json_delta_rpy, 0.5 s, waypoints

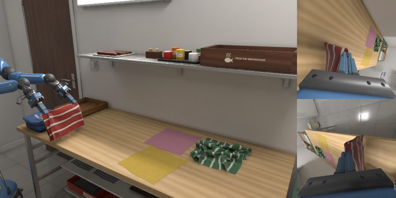R 744 -20 210, 63 -13 -76, -72 25 -64, 3. L 823 194 209, 68 6 -73, 72 -27 64, 4. Base. Camera 1621 -1259 724, -18 94 -30, 98 18 -2

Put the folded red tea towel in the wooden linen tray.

{"right": {"position": {"x": 0.3, "y": 0.8, "z": -0.2}, "rotation": {"roll": -0.2, "pitch": 0.1, "yaw": 0.0}, "grip": 0.00}, "left": {"position": {"x": 0.4, "y": 1.0, "z": -0.1}, "rotation": {"roll": 0.0, "pitch": -0.1, "yaw": -0.1}, "grip": 0.00}, "base": {"forward": -32.3, "left": 102.0, "turn_left": -2.2}}
